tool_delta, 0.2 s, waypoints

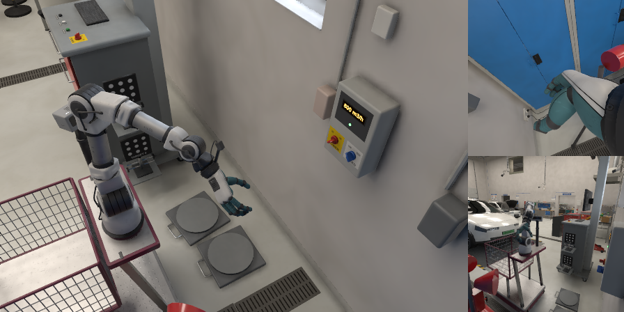R 42 943 750, 79 60 14, 0 21 -98, 68, tips 15 6 124, 21 88 126, 4 89 125, -12 90 122. Camera 2196, 0 71 71, 100 0 0

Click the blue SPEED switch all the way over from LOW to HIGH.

R526462569528508472496t500503500i500498500m500497500r500497500
